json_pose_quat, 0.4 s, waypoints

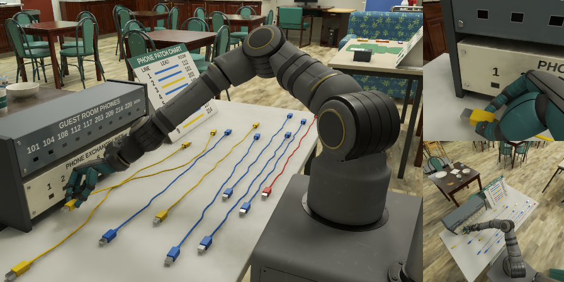R 603 108 868, 6 66 -74, 100 -9 0, 4, tips 13 28 104, 14 52 105, 5 38 53. Base. Camera 39 632 1312, 38 -84 -39, -91 -41 0
{"arm": {"position": [0.603, 0.108, 0.868], "rotation": [0.240, -0.691, -0.628, -0.265], "gripper": 0.004, "thumb": [0.013, 0.028, 0.104], "index": [0.014, 0.052, 0.105], "middle": [0.005, 0.038, 0.053]}, "base": [0.000, 0.000, 0.000]}

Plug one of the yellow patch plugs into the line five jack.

{"arm": {"position": [0.586, 0.056, 0.885], "rotation": [0.168, -0.820, -0.444, -0.319], "gripper": 0.000, "thumb": [0.014, 0.038, 0.102], "index": [0.015, 0.042, 0.102]}}
